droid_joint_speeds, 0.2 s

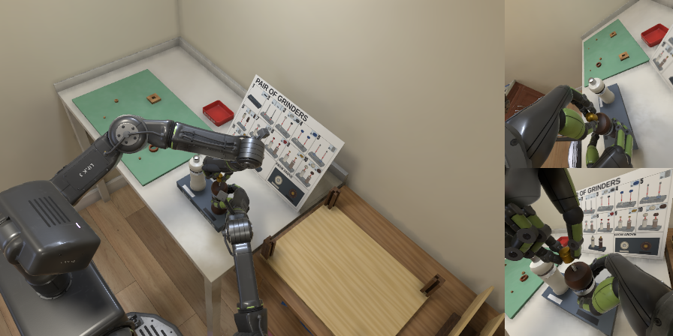R joints 53 20 -53 100 -130 54 -108, 519 92 109, -12 78 -61, 99 15 0, 41, tips 15 17 124, 24 73 126, 7 73 125, -10 43 56, -22 42 51. L joints 121 -1 -125 59 117 -113 152, 520 101 201, 2 1 -100, 30 -95 0, 11, tips 15 -33 124, 24 -59 125, 6 -60 125, -10 -43 56, -22 -42 51. Torso joints 322. Base. Camera 82 -447 1113, 46 44 -78, 75 -65 7

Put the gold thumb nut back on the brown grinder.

[0.00, 0.00, 0.00, 0.00, 0.00, 0.00, 0.00, 0.73, 0.000, 0.000, 0.000, 0.000, 0.000, 0.000, 0.000, 0.000, 0.000, 0.000, 0.000, 0.000, 0.000, 0.000, 0.000, 0.00, 0.02, 0.00, 0.03, 0.00, 0.01, 0.01, 1.00, 0.000, 0.000, 0.000, 0.000, 0.000, 0.000, 0.000, 0.000, 0.000, 0.000, 0.000, 0.000, 0.000, 0.000, 0.000, 0.000, 0.000, 0.000, 0.00]
